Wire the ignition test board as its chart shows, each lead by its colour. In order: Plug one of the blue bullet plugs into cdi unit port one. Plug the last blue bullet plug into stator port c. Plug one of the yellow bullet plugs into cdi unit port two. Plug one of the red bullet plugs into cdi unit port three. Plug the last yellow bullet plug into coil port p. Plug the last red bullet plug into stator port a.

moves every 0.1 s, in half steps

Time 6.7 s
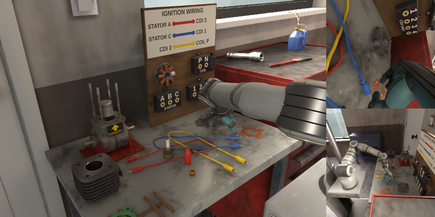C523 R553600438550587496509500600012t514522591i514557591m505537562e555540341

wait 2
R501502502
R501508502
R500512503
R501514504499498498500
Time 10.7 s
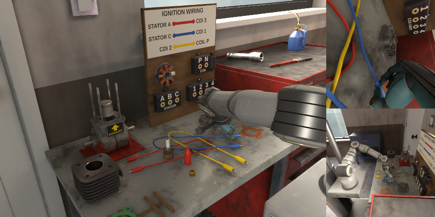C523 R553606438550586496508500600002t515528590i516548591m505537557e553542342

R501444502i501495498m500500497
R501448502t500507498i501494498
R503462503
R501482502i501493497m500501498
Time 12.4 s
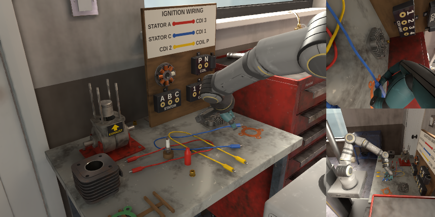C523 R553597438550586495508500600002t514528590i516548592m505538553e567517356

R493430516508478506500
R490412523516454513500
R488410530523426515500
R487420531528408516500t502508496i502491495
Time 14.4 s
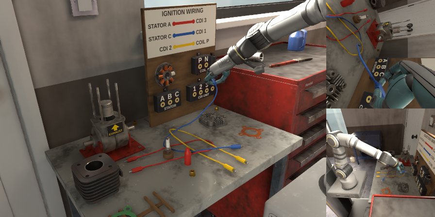C523 R539569467485585551405501470002t515528590i515547592m506538552e600504386

R463540579477426475500t501512495i502489493
R465542567486456486500t501513494i502488492
R474532547t502515493i503486491
Rt502515492i502485490
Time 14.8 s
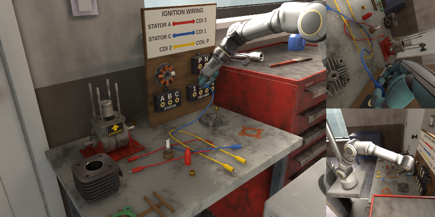C523 R533576478481591536420507441002t514528590i516547592m505538553e591515408

Ri502486490
R497500503t501510495i502490493
Rt501506498i501493496m500500499
hold
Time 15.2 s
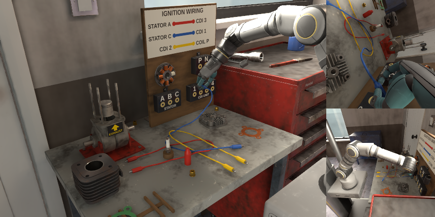C523 R532577479480591537420507440002t514528590i517547592m505538553e590517409

hold
Rt501507497
R500502500
R498512501
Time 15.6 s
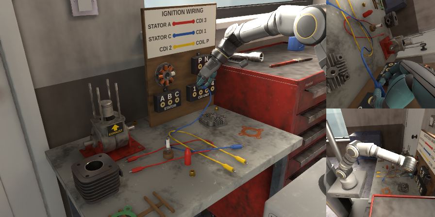C523 R532577479480591537420507441002t515528591i515547592m506538552e590517409

R498526501499498498500
R497544503
R495554504
R491552508
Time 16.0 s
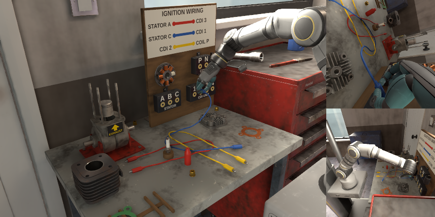C523 R532582480481591536420507440002t515528591i515547592m506538552e590518411

R489542509
hold
R495512504
hold
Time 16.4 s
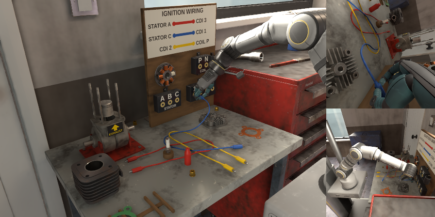C523 R531587481481591536420507440002t515528591i515547592m506538552e588520413

hold
hold
R498498504500502500500
R498498507
R495498509
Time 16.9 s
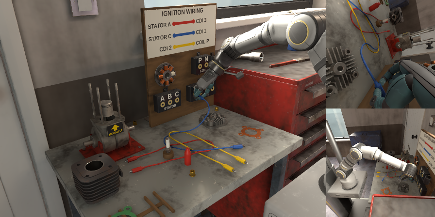C523 R530588481481591536420507440002t515528591i515547592m506538552e588521413

R493498511
R493496511
R494492512
hold
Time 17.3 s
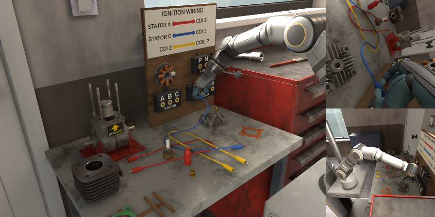C523 R529587483481591536420507440002t515528591i515547592m506538552e587522414

Ri502492495m500500501
Rt500509496i502490494
Rt501511495i503489493
Rt501512494i502488492
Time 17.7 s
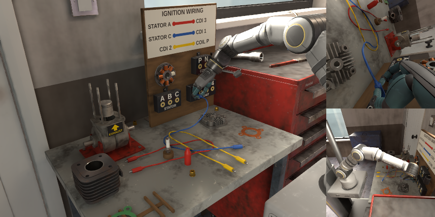C523 R529587483481591536420507440002t515528590i515547592m505538553e587522414

Rt501514493i503486491
Rt502517490i504483487
R498498507t503522486i505480483
R496498511t503523485i505479482
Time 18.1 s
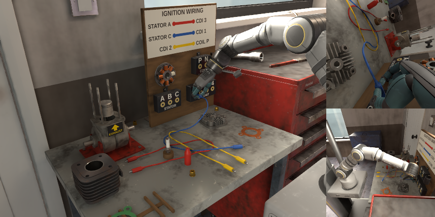C523 R529587483481591536420507440002t515528590i516547592m505538553e587522415

R494498515t503524485i505478482
R492500519
R492498522
R491500520
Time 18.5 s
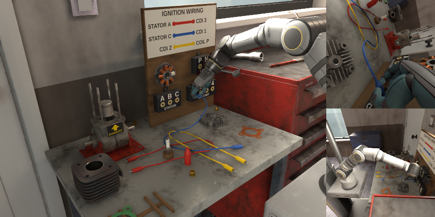C523 R528587484481591536420507440001t515529590i516548592m505538553e586524416

hold
R493498516
hold
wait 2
R501498504
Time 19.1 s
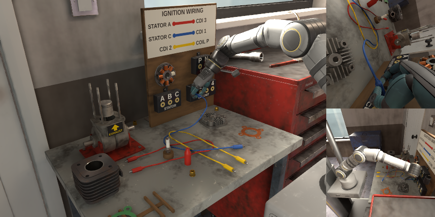C523 R528587485481591536420507440000t517530589i516548592m505538553e586525417

R505498496
R506498495
hold
R503498497
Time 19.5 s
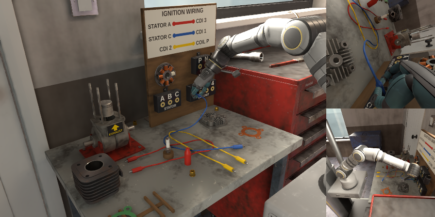C523 R528587485481591536420507440000t515530590i516548592m505538553e587524416

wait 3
Rt502512493i503487492
R501498502t501500500i500499500
Rt500499500i500501500e485502494
R501500502t500498500i500501500e471504490
